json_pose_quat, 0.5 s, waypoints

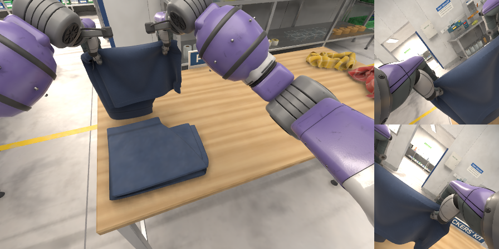R 731 -139 1071, 41 2 -91, 91 5 41, 3, tips 15 29 124, 21 47 125, 5 47 126, -12 48 122. L 733 53 1071, 41 -3 -91, -91 8 -41, 5, tips 15 -27 124, 21 -47 125, 3 -47 125, -13 -47 122. Base. Head -19 45. Camera 171 -26 1291, 67 -23 -71, -33 -95 0
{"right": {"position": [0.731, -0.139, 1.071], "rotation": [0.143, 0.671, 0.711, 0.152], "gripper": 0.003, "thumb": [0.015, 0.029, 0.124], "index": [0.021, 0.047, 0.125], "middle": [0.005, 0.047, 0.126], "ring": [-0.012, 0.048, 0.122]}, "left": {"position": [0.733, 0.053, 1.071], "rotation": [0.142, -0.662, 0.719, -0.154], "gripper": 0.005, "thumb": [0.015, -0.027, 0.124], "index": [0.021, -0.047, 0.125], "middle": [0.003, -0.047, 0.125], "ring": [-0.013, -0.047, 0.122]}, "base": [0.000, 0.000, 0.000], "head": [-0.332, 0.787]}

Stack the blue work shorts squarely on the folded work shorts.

{"right": {"position": [0.607, -0.139, 0.966], "rotation": [0.209, 0.654, 0.692, 0.224], "gripper": 0.000, "thumb": [0.020, 0.070, 0.105], "index": [0.018, 0.024, 0.112], "middle": [0.005, 0.035, 0.119], "ring": [-0.012, 0.047, 0.122]}, "left": {"position": [0.609, 0.053, 0.966], "rotation": [0.207, -0.645, 0.700, -0.228], "gripper": 0.000, "thumb": [0.020, -0.066, 0.107], "index": [0.018, -0.024, 0.112], "middle": [0.006, -0.035, 0.118], "ring": [-0.013, -0.046, 0.122]}}
